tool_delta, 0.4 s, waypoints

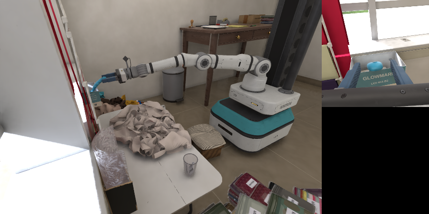R -334 315 883, -95 8 -31, -31 -1 95, 62. Camera 611, -2 50 86, 100 3 0

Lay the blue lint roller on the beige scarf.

R501500501500501500500
